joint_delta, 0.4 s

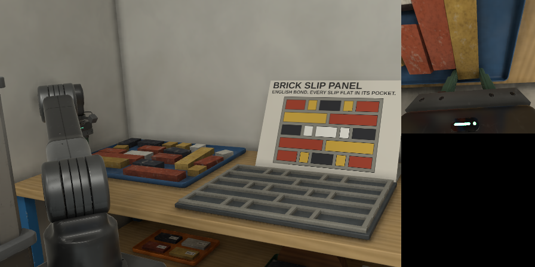R joints -50 81 5 0 94 -42, 611 557 28, 0 0 -100, -100 -4 0, 50. Torso joints 429. Base. Camera -540 -657 440, 83 51 -22, 51 -86 -6

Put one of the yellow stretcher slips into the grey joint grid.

R493469565500466507490 B500500500
